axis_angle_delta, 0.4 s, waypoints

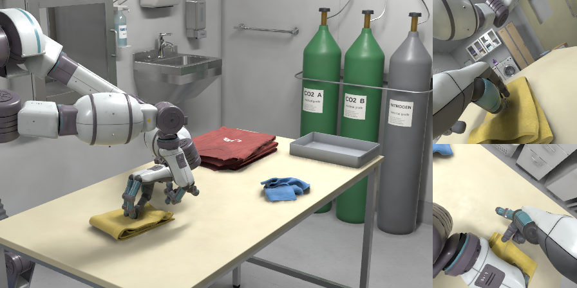R 766 160 84, -56 0 -83, 83 0 -56, 0, tips 81 107 104, 24 71 156, 8 54 93. L 694 91 39, -2 -53 -85, 3 85 -53, 4, tips 21 -46 153, 30 -70 154, 6 -71 155. Base. Camera 1885 -1125 764, -56 77 -29, 81 59 0

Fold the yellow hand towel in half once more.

right position: 0.0 -0.4 -0.8; rotation: -0.22 0.89 -0.41 0.1; thumb: -4.7 -5.5 -0.7; index: -0.1 0.1 0.0; middle: 0.0 0.0 0.0
left position: 0.0 0.0 0.0; gripper: 0.6; thumb: 0.1 0.2 0.1; index: 0.0 0.0 0.0; middle: 0.0 0.1 0.0
base: 0.0 0.0 0.0
